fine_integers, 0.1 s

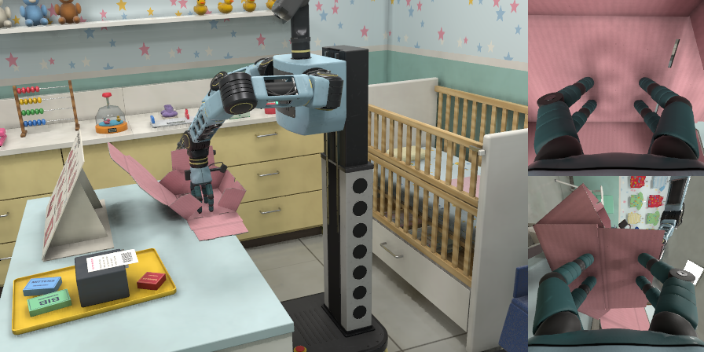R 395 -158 922, -1 100 3, -1 -3 100, 58, tips 18 -37 131, 19 37 131, -19 38 131, -19 -38 131. L 425 33 837, 0 0 -100, -1 100 0, 59, tips 19 38 132, 19 -37 131, -19 -37 131, -19 35 131. Base. Camera 701 1657 1481, -27 -91 -32, -95 31 -5
39462,-15810,92165,158,-21876,-22516,5768,1850,-3711,13077,1857,3677,13062,-1857,3763,13084,-1857,-3772,13080,42526,3267,83731,-96,31397,68,5909,1856,3821,13150,1857,-3708,13090,-1857,-3680,13108,-1857,3534,13135,0,0,0

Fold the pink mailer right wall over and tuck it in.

39585,-17636,97318,148,-21871,-22529,5786,1848,-3756,13074,1857,3710,13064,-1857,3810,13058,-1857,-3722,13088,42511,3380,82882,-118,31447,-10,5786,1855,3570,13146,1857,-3706,13153,-1857,-3708,13133,-1857,4089,13222,-5,13,3
